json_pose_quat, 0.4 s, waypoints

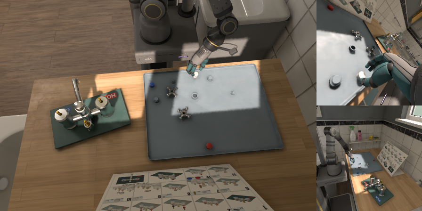R 275 158 887, 1 0 -100, 45 -89 0, 31, tips 13 18 105, 20 61 106, 5 61 105. Base. Camera 747 -16 1600, -42 0 -91, 7 100 -3
{"arm": {"position": [0.275, 0.158, 0.887], "rotation": [0.000, 0.973, 0.231, 0.003], "gripper": 0.031, "thumb": [0.013, 0.018, 0.105], "index": [0.020, 0.061, 0.106], "middle": [0.005, 0.061, 0.105]}, "base": [0.000, 0.000, 0.000]}

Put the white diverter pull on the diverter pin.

{"arm": {"position": [0.275, 0.156, 0.864], "rotation": [-0.002, 0.974, 0.225, -0.001], "index": [0.020, 0.062, 0.106], "middle": [0.005, 0.061, 0.104]}}
